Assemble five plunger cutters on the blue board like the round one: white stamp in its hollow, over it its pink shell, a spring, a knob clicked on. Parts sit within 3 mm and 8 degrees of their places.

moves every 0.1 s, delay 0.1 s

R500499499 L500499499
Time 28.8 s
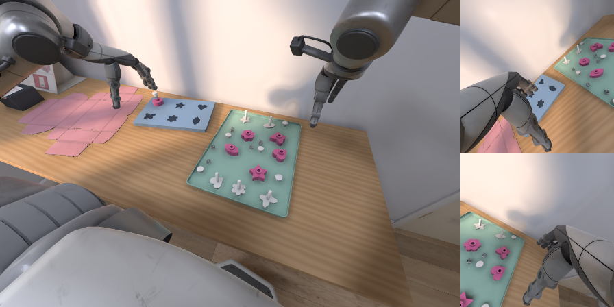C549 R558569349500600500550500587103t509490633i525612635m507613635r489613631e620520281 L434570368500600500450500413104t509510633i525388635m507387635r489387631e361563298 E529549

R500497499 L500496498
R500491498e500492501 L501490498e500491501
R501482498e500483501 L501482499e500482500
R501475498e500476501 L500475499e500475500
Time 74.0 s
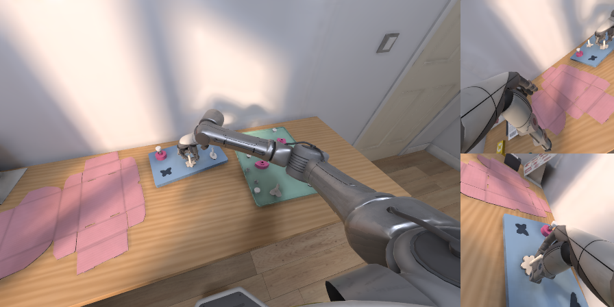C544 R458642386498600501402498520000t518539622i519561624m507548570r489545562e561600342 L360571282500600500525500403104t509510633i525388635m507387635r489387631e357564181 E485544

Rt500505499
Rt500505499
Rt500505499
Rt500505498
Rt500505498
Rt500505498
Rt500505499
R501500500t500505499
R501497500t500505499
R501495500t500506498
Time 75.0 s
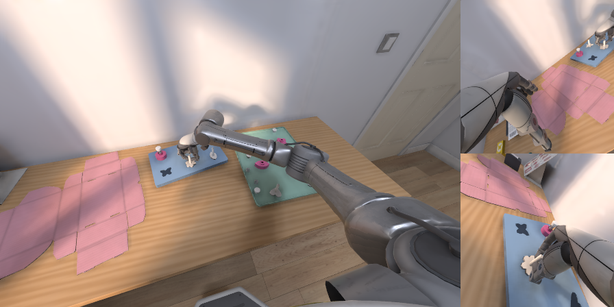C544 R458642387498600501402498520000t518539622i519560624m507548570r489545562e561600342 L360571282500600500525500403104t509510633i525388635m507387635r489387631e357564181 E485544

R501495499t500506498
R501495499t500506499
Rt500505499
Rt500505499
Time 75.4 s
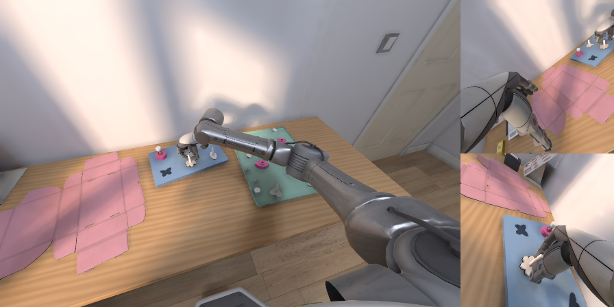C544 R458640386498600501402498520000t518539622i519561624m507548570r489545562e561599342 L361571282500600500525500403104t509510633i525388635m507387635r489387631e357564180 E485544

Rt500505498
Rt500505498
Rt500505498
Rt500505498
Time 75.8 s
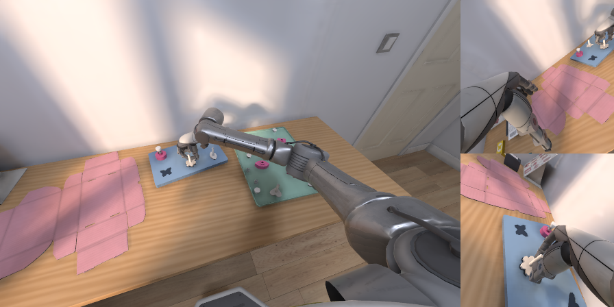C544 R458640386498600501402498520000t518539622i519561624m507548570r489545562e561599342 L361571282500600500525500403104t509510633i525388635m507387635r489387631e357564180 E485544

Rt499505498
Rt499505499
Rt499505499
Rt499505499
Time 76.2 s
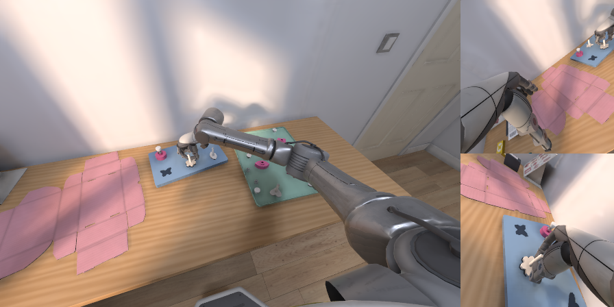C544 R458640386498600501402498520000t518539622i519561624m507548570r489545562e561599342 L361571282500600500525500403104t509510633i525388635m507387635r489387631e357564180 E485544

R501499499500499500500t499505498
R501500499500498502500t499505498
R501502499500497503500t499505498
R502503499t499505498
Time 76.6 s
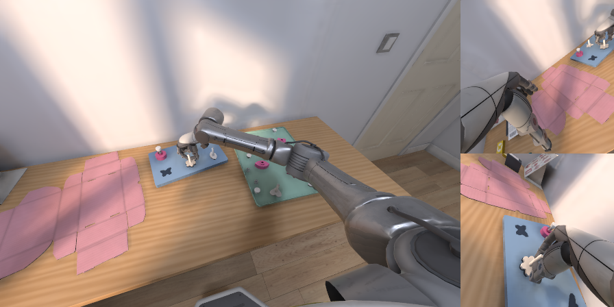C544 R458641386496600501402496517000t518539622i519561624m507548570r489545562e562600342 L361571282500600500525500403104t509510633i525388635m507387635r489387631e357564180 E485544

R501503499t499505498
R501502500t499505498
R501501500t499505499
R501500499t499505499
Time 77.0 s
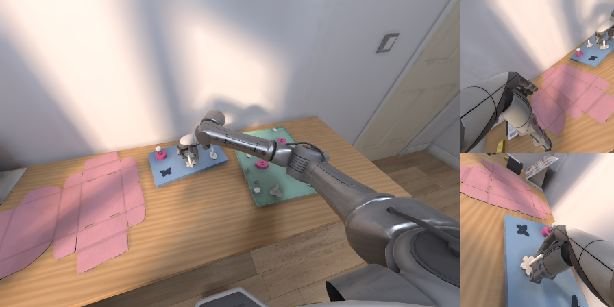C544 R458642386496600501401496517000t518539622i519561624m507548570r489545562e562600342 L361571282500600500525500403104t509510633i525388635m507387635r489387631e357564180 E485544

Rt499505499
Rt499505498
Rt499505498
Rt499505498
Rt499505498
Rt499505499
Rt499505499
Rt500504499i501496498
Rt500501499i500498499
R501500500t500500499i500501500
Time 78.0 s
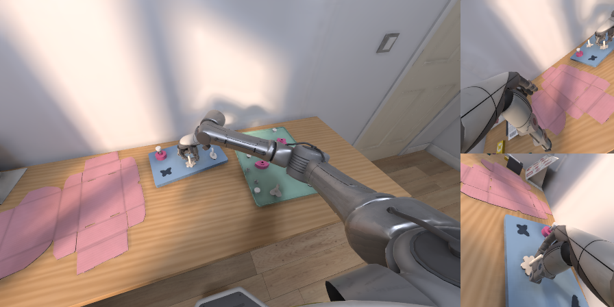C544 R458642386496600501401496517000t518538622i519562624m507548570r489545562e562600342 L361571282500600500525500403104t509510633i525388635m507387635r489387631e357564180 E485544

Rt500499500
R501499499t500499500i500501500
R501498499t500499500i500501500
Rt499497500i499503500
R501496499t499494500i499507499m500499503r500499503
R501493499t499492500i499509499m500499506r500499506
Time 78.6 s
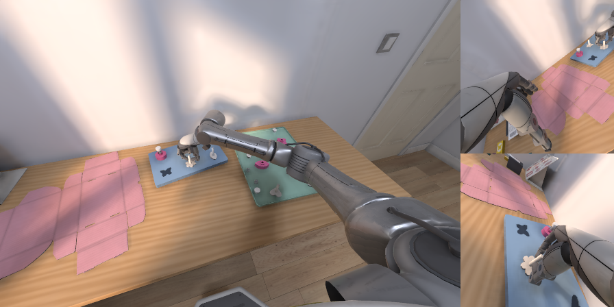C544 R458641386496600501401496517007t517534622i518567624m507547572r489545563e562600342 L361571282500600500525500403104t509510633i525388635m507387635r489387631e357564180 E485544

R502483499m499500507r500499506
R505473498500499500500t500497500m499500506r500499506
R517468494500494500500m500500504
R531470488500487500500m500500502
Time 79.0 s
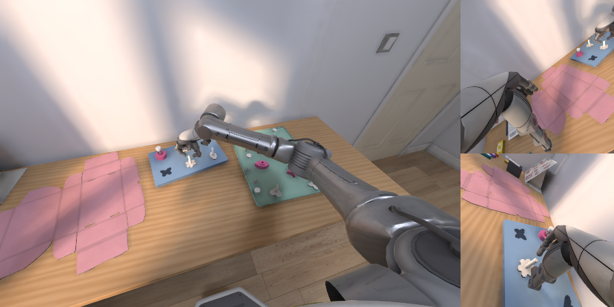C544 R461633385496600501401496513014t516529622i518573623m507547579r490543570e565596344 L361571282500600500525500403104t509510633i525388635m507387635r489387631e358564180 E485544

R548479481501481499500m500500502r500500501
R559488477500478499500m500500501
R564495474500476499500
R564498474499475499500
